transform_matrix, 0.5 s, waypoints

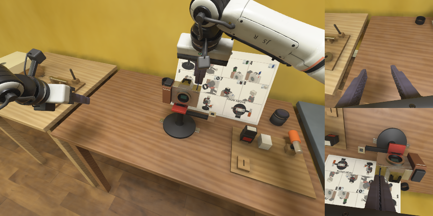R 605 -95 261, 41 -11 -90, 28 96 1, 1. L 553 332 192, 67 0 -74, 1 -100 0, 61. Base. Head 3 44. Camera 152 5 554, 72 4 -69, 6 -100 0
right matrix: -0.866 0.282 0.414 0.605 0.258 0.960 -0.113 -0.095 -0.429 0.009 -0.903 0.261; gripper: 0.001
left matrix: 0.740 0.005 0.672 0.553 0.004 -1.000 0.003 0.332 0.672 0.000 -0.740 0.192; gripper: 0.061
base: 0.000 0.000 0.000
head: 0.056 0.763

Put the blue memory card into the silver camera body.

right matrix: -0.868 0.282 0.408 0.605 0.255 0.959 -0.121 -0.095 -0.425 -0.002 -0.905 0.256; gripper: 0.000
head: 0.054 0.763
